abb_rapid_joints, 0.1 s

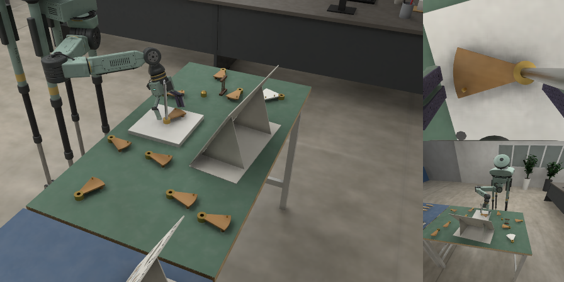R joints 67 92 -86 117 -105 80 -120, 748 -72 39, 38 -5 -92, -14 -99 0, 120. Torso joints 614. Base. Camera 1643 -1233 947, -42 70 -58, 85 52 1
MoveAbsJ [66.6,92.5,-86.3,117.3,-105.3,80.5,-120.1], vmax, fine, tool0;
g_MoveTo 119.9;
Set_torso [614.1];
Set_base [0.0,0.0,0.0];

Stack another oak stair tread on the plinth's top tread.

MoveAbsJ [65.0,94.2,-84.9,120.9,-103.6,84.9,-107.9], vmax, fine, tool0;
